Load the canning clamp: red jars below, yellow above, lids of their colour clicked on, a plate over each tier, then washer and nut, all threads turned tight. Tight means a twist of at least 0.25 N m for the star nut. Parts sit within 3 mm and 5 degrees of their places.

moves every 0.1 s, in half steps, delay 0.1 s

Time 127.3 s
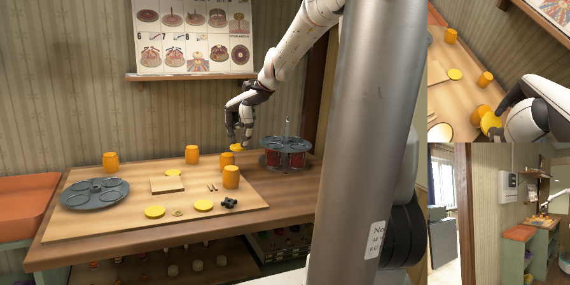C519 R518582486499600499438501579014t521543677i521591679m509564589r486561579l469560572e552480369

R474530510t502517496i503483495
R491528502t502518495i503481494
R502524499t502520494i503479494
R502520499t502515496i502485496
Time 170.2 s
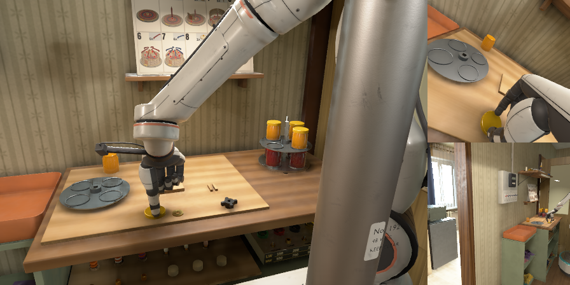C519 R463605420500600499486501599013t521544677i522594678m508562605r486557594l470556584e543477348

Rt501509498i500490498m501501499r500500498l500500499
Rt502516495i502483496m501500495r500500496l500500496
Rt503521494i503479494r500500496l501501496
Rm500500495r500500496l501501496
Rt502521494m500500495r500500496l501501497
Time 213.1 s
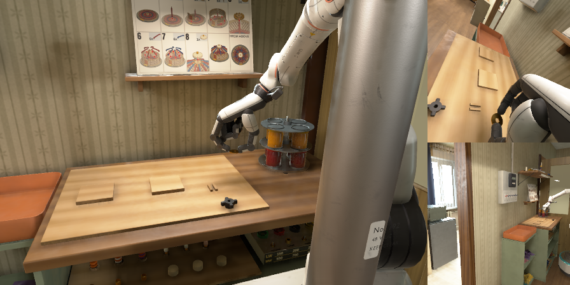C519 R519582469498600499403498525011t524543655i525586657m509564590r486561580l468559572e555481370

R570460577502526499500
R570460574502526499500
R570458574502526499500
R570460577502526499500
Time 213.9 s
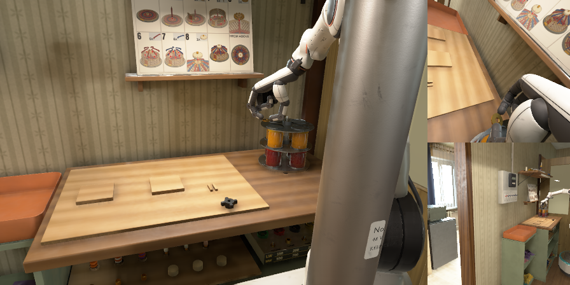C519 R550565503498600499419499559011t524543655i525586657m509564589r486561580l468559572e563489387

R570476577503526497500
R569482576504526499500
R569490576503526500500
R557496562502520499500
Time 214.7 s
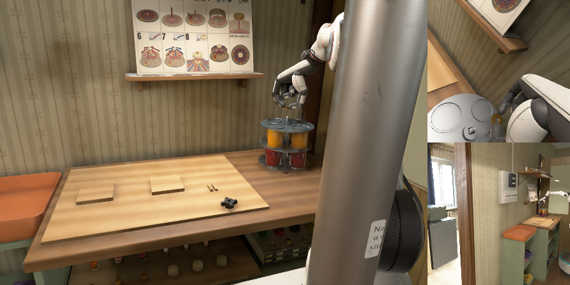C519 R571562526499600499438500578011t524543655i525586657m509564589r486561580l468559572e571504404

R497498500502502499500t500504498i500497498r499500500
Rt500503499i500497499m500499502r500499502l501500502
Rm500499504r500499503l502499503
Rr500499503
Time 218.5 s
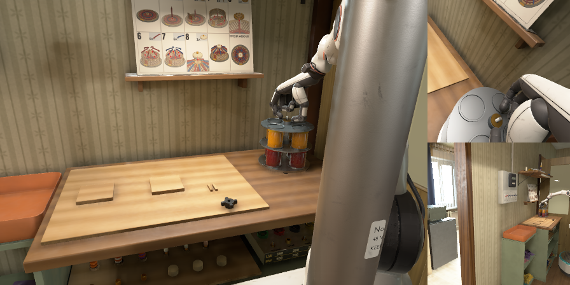C519 R569571514499600500438499579025t523534655i524598657m509562605r486556591l470556580e568493393

Rr500501502l500500502
R499496498l500500503
R499494498
R500490497l501500502
R498484494
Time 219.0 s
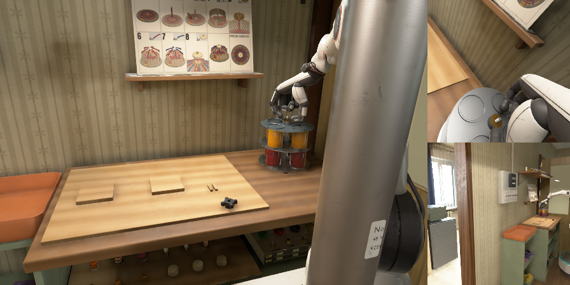C519 R569570514499600500438499579025t523534655i524598657m509561605r486557594l469556583e568493392

R490478485
R483474475
R479472470
R481474472
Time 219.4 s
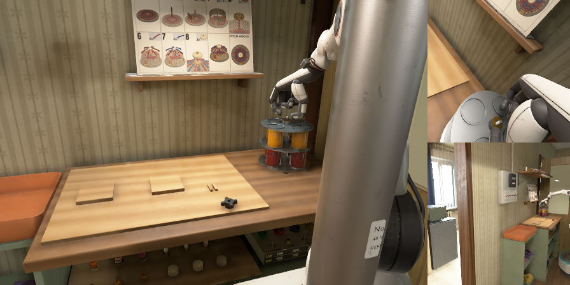C519 R567566511499600500438499579025t523534655i524598657m509561605r486557594l470556584e567490388

R487486482
hold
hold
R502498499
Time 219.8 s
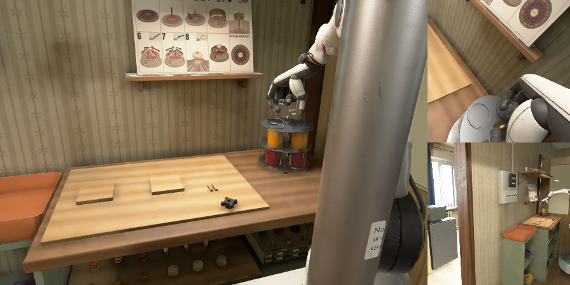C519 R564563508499600500438499579025t523534655i524598657m509561605r486557594l470556584e566488385

hold
hold
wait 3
Rt500500501i499502502
Rt501492510i498512513
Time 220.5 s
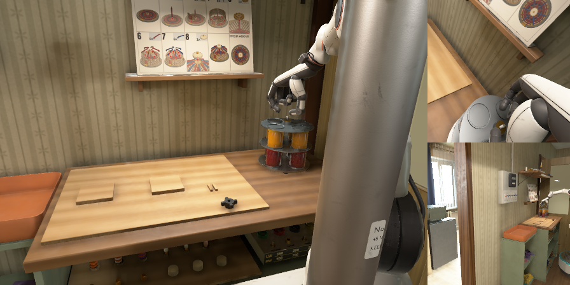C519 R564563508499600500438499579025t523534655i524599657m509561605r486557594l470556584e566488386

R500496497t500475521i497530521
Rt502458519i499541516
Rt498461508i500532505
Ri501516498
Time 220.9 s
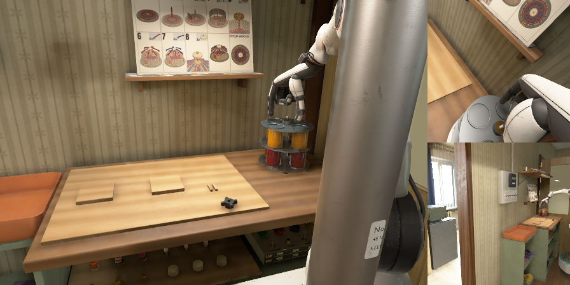C519 R564563508499600500438499579089t524493677i521643678m509561605r486557594l470556584e566488386

hold
hold
Ri500501500
R495498488500498500500t499509501i500495501
R485498473500496500500t499515501i500489501
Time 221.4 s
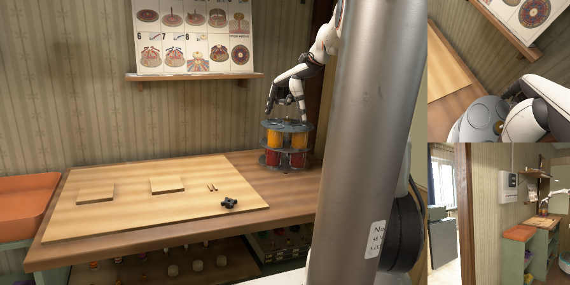C519 R564563508499600500438499579098t522485676i521647677m509561605r486557594l470556584e566488385

R469498453500494500500t500514501i500488501
R452498430502490499500t500511500i500491499
R443500417500486500500t500512500i500491500
R441504411500486500500t500512500i500489500
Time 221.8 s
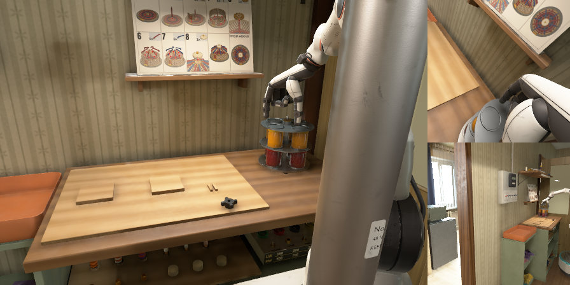C519 R557563497499600501434499575072t522503677i521631678m509561605r486557594l470556584e562482373

R440516409498486501500t500511500i500489500
R441532411497486500500t500510500i500490500
R444542414497486500500t500509500i500489500
R444548414498486501500t500509500i500489500
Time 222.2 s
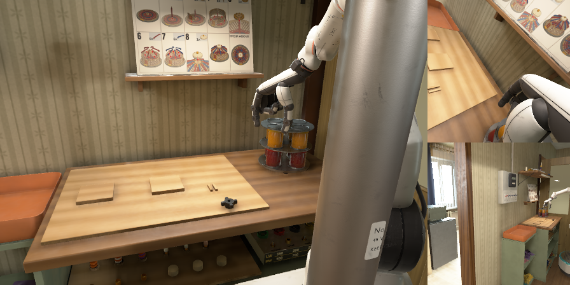C519 R544569478500600501426499568051t521517677i521618678m509561605r486557594l470556584e557478358

R445546418498488501500t500509500i500488500
R443548417497488500500t500509500i500487500
R445546418498488501500t500509500i500494500
R446546417498486501500t500503500i500494500
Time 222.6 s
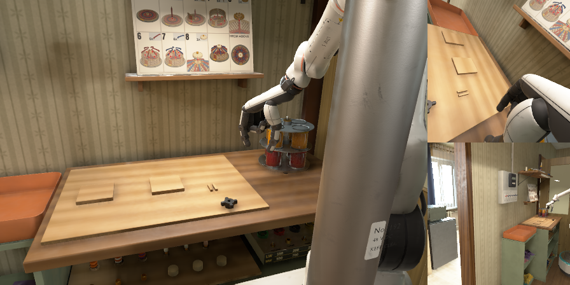C519 R533578462500600501421500561034t521527677i521604678m509561605r486557594l470556584e556476349

R446546417498486501500t500504500
R445546418498488501500t500501499i500496499
R446546420498488501500t500507499i500493499m500500498r500500498l500500498
R450544424498488501500t500502500i499500500m500501500r499500500l500500501
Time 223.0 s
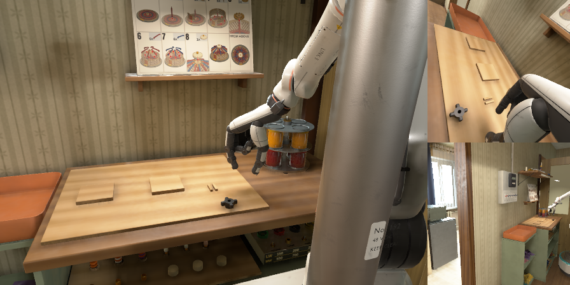C519 R521588443500600501416500554026t521533677i522598678m509561605r486557594l470556584e555476339

R459538435498490501500m500500501r500500501
R472526456498494501500i500503500
R485514476500496503500
R494506490
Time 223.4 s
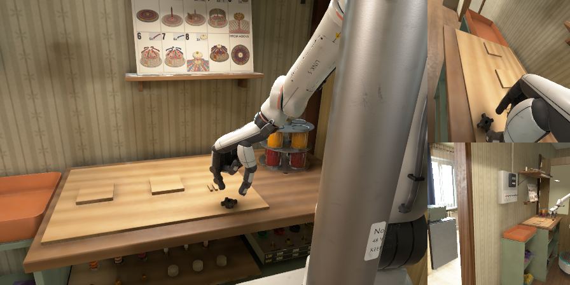C519 R512597429500600500412500547024t521535677i522598678m509561605r486557594l470556585e556476333

hold
hold
hold
hold
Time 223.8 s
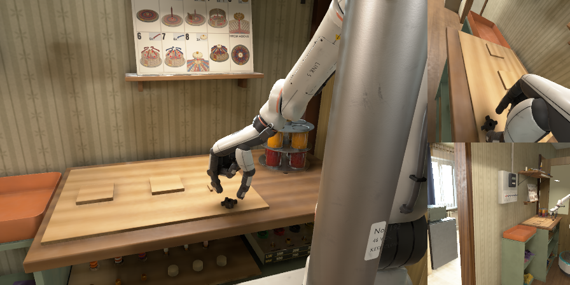C519 R511598428499600500412499547024t521535677i522598678m509561606r486557594l470556585e556476333

hold
R501500502
hold
R501500502
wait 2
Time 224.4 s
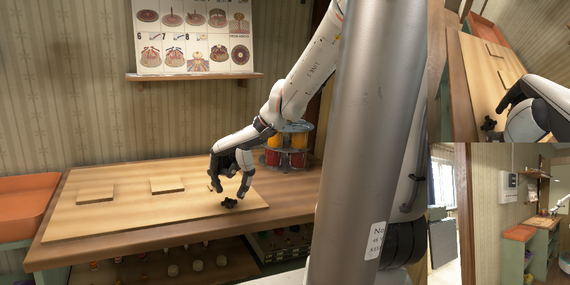C519 R511598429499600500412499547024t521535677i522598678m509561606r486557594l470556585e556476333

R500512500
R500524500499498498500
R500532500
R501528502
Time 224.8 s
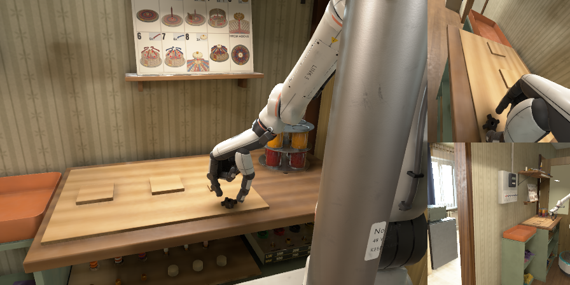C519 R511602429500600500411500546024t521535677i522598678m509561606r486557594l470556585e556476337

R500522500
R500514500
R502508499
hold
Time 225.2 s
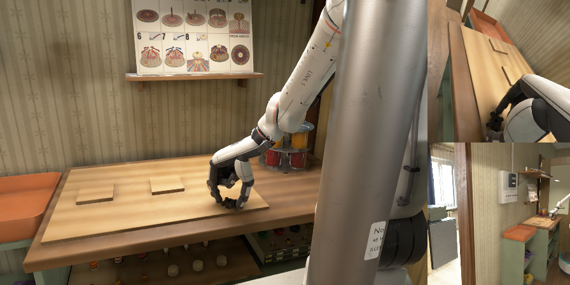C519 R511606429500600500411500546024t521535677i522598678m509561606r486557594l470556585e555476340

hold
hold
R500488500
R500478500
R500474500
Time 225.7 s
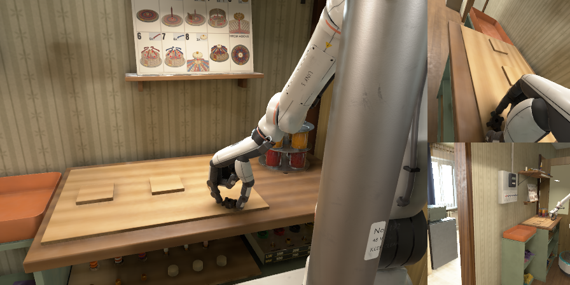C519 R511604429500600500411500546024t521535677i522598678m509561606r486557594l470556585e556476338

R503474500
R503474500498502501500
R502476499
R500488500
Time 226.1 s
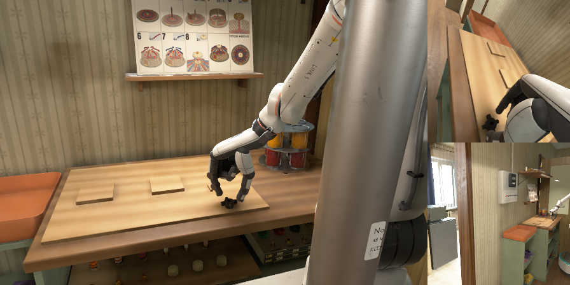C519 R511599429500600500411500546024t521535677i522598678m509561606r486557594l470556585e556476335

hold
R500500500
hold
R502500499
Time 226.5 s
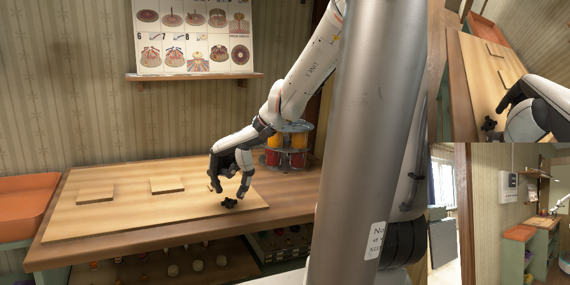C519 R511598429500600499412500547024t521535677i522598678m509561606r486557594l470556585e556476334

R502510499
R502522499
R500528500
R500530500
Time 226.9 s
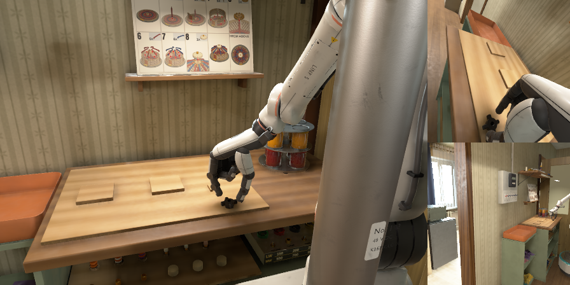C519 R511602429500600499412500547024t521535677i522598678m509561606r486557594l470556585e556476337

R502522499
R502514499
hold
hold
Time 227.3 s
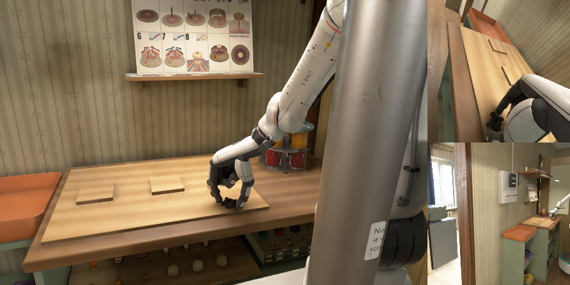C519 R511606429500600499412500547024t521535677i522598678m509561606r486557594l470556585e555476340

hold
Rt500506500i500496500
hold
Rt500505500i500496500
Rt500504500i500496500
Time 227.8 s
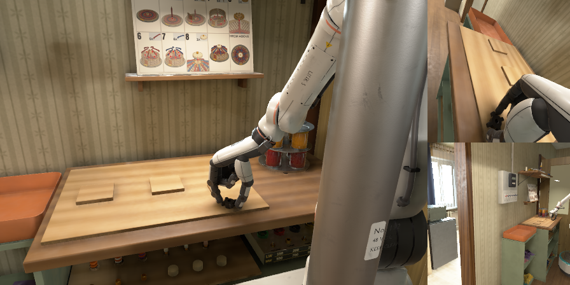C519 R511606429500600499412500547017t521540677i522595678m509561605r486557594l470556585e555476340

Rt500504500i500496500
Rt500504500i500496500
Rt500504500i500496500
Rt499500500i499500500
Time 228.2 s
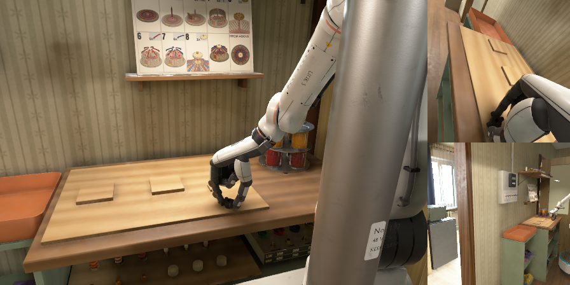C519 R511606429500600499412500547011t522544677i522591678m509561605r486557594l470556585e555476340

Rt501513496i501487496m500500498r500500498l500500498
Rt503526491i504474491m500499495r500500496l500500496
Rt504536486i506465486r500500496l501500496
Rt503534487m500500495r500500496l501501496
Rt503534487i506465486m500500495r500500496l501501496
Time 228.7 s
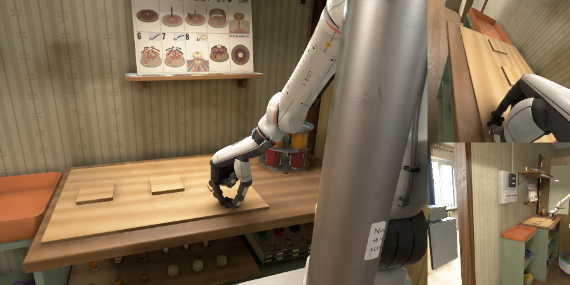C519 R511606429500600499412500547007t522547676i522589678m509561601r486557590l470556581e555476340

R503496500r500500496
R503484503m500500496r500501496l500501497
R505470509t504535486m500500496r500501496l500501497
R517456528502502499500
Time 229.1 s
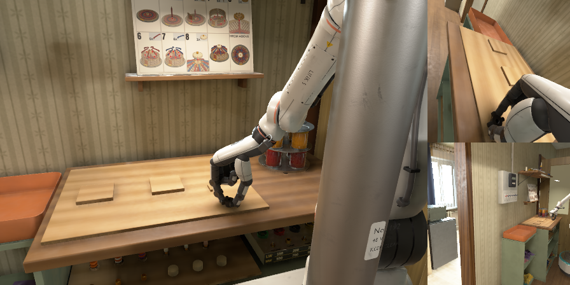C519 R511603429499600499412500547007t521547676i522588678m510561595r486557585l470557577e556476338

R532448552500504500500i506466486m500500496r499501496l500501497
R543444571500506500500
R548444580500506500500m500501497r499502498l500501498
R550442581500506500500
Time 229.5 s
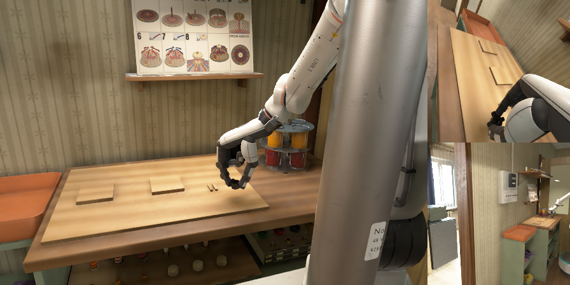C519 R518592441499600500413499549007t521547676i522589678m510561591r486558581l469559573e555476342

R548446580499506498500m499502499r500502499
R551444583499506498500
R550446581502506499500
R550444581502506499500
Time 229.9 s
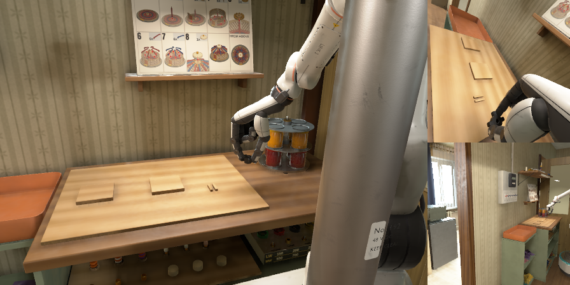C519 R529580459499600499415500553008t521547676i522589678m509563589r486560580l469559573e556477353

R548444580502506499500
R548444580502506499500
R548444580502506499500
R550448584502506499500
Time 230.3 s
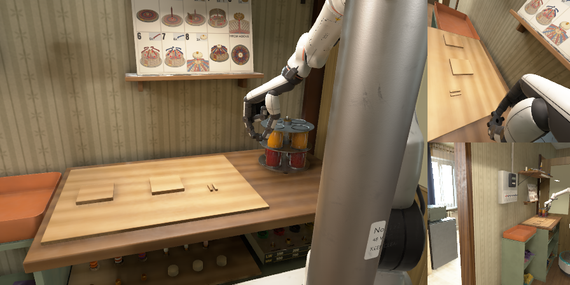C519 R539568477499600499418500557008t521547676i522589678m509563589r486560580l469559572e558479366

R551456586502506499500
R553464589501506502500
R553468589503506500500
R555474590502506499500
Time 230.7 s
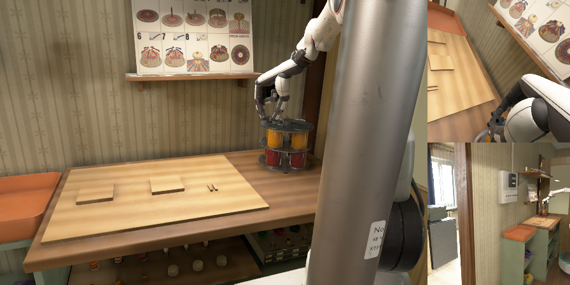C519 R551559497499600499420500560008t521547676i522589678m509563589r486560580l469559572e563487383

R555480590502508499500
R554490586503508500500
R546494577503506500500
R538496565
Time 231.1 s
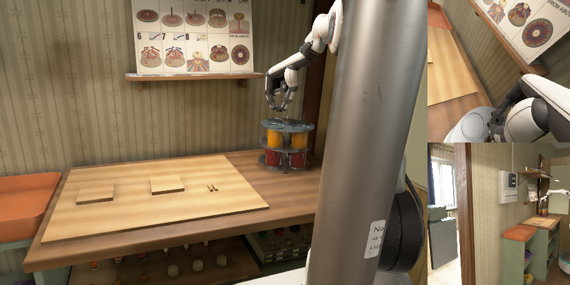C519 R562555516499600499423500564008t521547676i522589678m509563589r486560580l469559572e569501402

R529498549504504499500
R518498532
R506496513
hold
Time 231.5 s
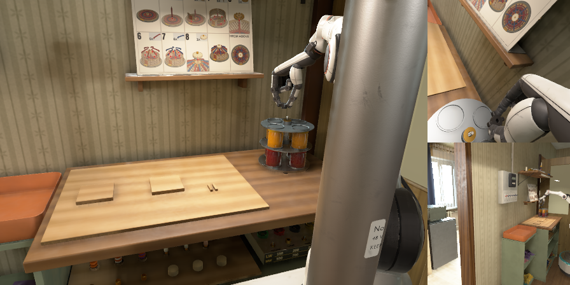C519 R568555526499600500424499565008t521547676i522589678m509563589r486560580l469559572e572511410

hold
hold
hold
R497498497
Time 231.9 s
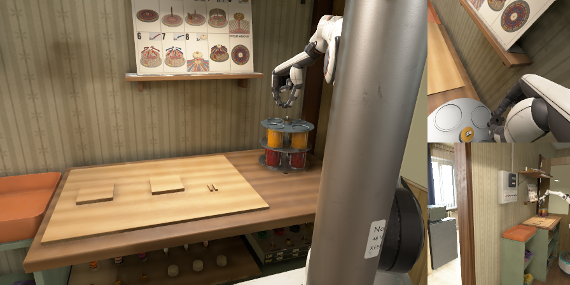C519 R568555526499600500424499565008t521547676i522589678m509563589r486560580l469559572e572511410

R496498495
hold
hold
hold
R501498492500494500500
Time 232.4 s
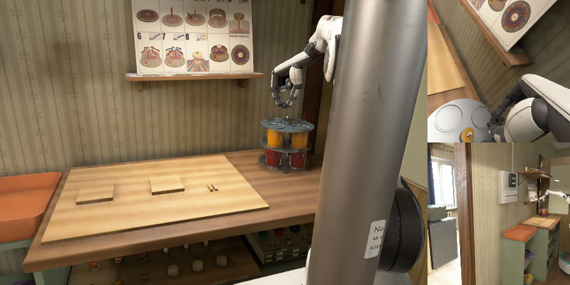C519 R568555526499600500424499565008t521547676i522589678m509563589r486560580l469559572e572510409

R501498486500488500500
R502500477500480500500
R501502470498472501500
R502504466498468501500
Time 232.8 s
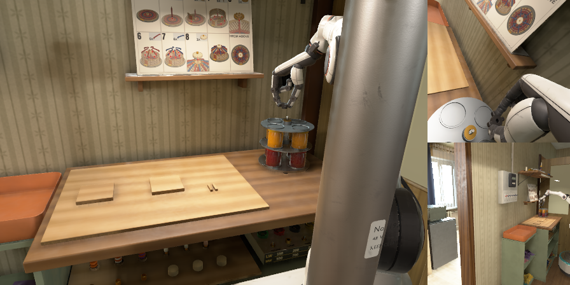C519 R568555523499600501417499556008t521547676i522589678m509563589r486560580l469559572e573512410

R504504465497468500500
R503504463497468500500
R501504467497470500500
R500506473498478501500
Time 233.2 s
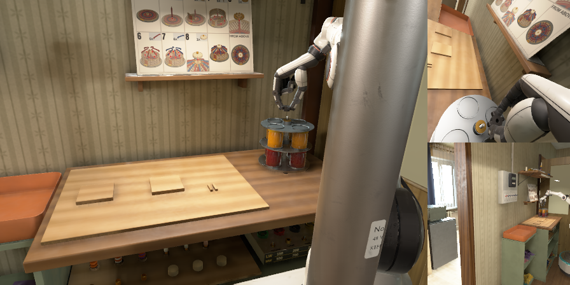C519 R569556516499600501406499535008t521547676i522589678m509563589r486560580l469559572e575515412

R500510482498486501500
R499514487
R498516494497498500500
R499514496
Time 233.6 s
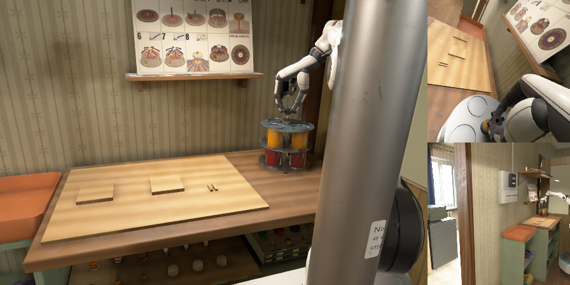C519 R569559513499600500404499526008t521547676i522589678m509563589r486560580l469559572e575515412

R500512497
R500510497
R499510498
hold
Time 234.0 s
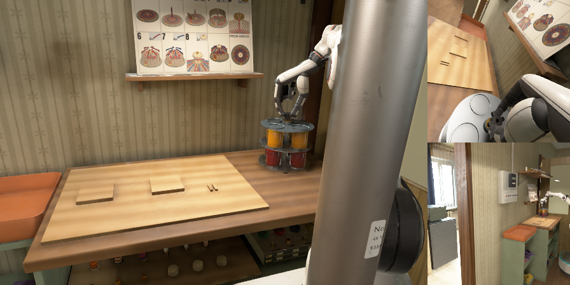C519 R569562513499600499403499526008t521547676i522588678m509563589r486560580l469559572e575515412

R499500498502502499500
R497500497500512500500
R497500497500526500500
R499500498500540500500
